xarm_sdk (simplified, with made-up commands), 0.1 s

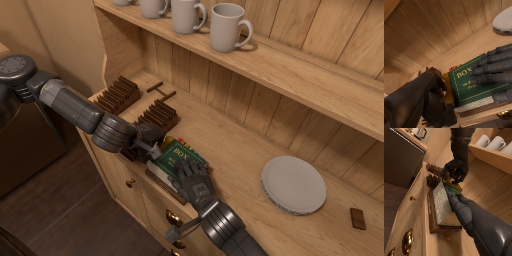R 393 -148 65, 18 21 -96, 59 76 27, 30, tips 56 104 74, 27 143 97, 5 153 102, -17 145 97, -40 123 85. L 435 5 113, 0 0 -100, -100 -3 0, 19, tips 16 -23 107, 17 -71 108, 6 -43 74, -10 -40 66, -22 -39 60. Base. Camera 120 -296 726, 57 31 -76, 51 -86 3
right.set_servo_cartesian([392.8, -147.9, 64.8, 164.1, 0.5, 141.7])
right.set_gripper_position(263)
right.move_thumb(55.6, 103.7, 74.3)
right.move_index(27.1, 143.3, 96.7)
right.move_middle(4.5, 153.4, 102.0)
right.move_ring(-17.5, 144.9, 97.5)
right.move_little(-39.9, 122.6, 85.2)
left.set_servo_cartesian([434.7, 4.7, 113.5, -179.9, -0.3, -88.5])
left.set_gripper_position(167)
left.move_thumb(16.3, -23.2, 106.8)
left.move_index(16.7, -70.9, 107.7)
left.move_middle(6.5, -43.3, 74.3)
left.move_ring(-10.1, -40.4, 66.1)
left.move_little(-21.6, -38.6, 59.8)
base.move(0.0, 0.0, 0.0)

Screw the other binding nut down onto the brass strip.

right.set_servo_cartesian([390.5, -149.9, 53.5, 167.9, -0.1, 141.5])
right.set_gripper_position(133)
right.move_thumb(55.6, 103.6, 74.4)
right.move_index(26.7, 142.1, 98.5)
right.move_middle(5.1, 129.2, 121.8)
right.move_ring(-17.6, 144.6, 97.8)
right.move_little(-39.8, 122.4, 85.6)
left.set_servo_cartesian([435.0, 4.4, 123.8, -180.0, -0.2, -88.5])
left.set_gripper_position(169)
left.move_thumb(16.3, -23.1, 106.8)
left.move_index(16.7, -71.0, 107.7)
left.move_middle(6.5, -43.3, 74.4)
left.move_ring(-10.2, -40.5, 65.4)
left.move_little(-21.3, -38.6, 59.8)
base.move(0.0, -0.1, 0.0)
